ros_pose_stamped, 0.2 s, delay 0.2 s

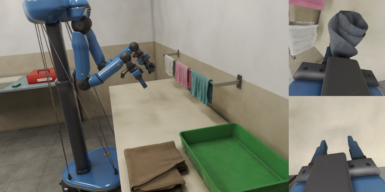R 425 -244 255, 47 0 -88, 0 -100 0, 60. L 548 79 291, 55 17 -82, -78 -25 -57, 18. Base. Camera 165 -1595 702, 17 92 -36, 97 -21 -7
right_pose: {position: {x: 0.4252, y: -0.2438, z: 0.2546}, orientation: {x: 0.970, y: -0.002, z: 0.242, w: 0.002}}
right_gripper: {position: 0.0604}
left_pose: {position: {x: 0.5476, y: 0.0786, z: 0.2913}, orientation: {x: -0.770, y: 0.563, z: -0.177, w: 0.242}}
left_gripper: {position: 0.0177}
base: {forward: 0.0000, left: 0.0000, turn_left: 0.000}

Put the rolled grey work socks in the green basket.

right_pose: {position: {x: 0.4256, y: -0.2436, z: 0.2544}, orientation: {x: 0.970, y: -0.002, z: 0.241, w: 0.002}}
left_pose: {position: {x: 0.5480, y: 0.0788, z: 0.2912}, orientation: {x: -0.770, y: 0.562, z: -0.178, w: 0.242}}
left_gripper: {position: 0.0126}
base: {forward: -0.0001, left: -0.0151, turn_left: 0.000}
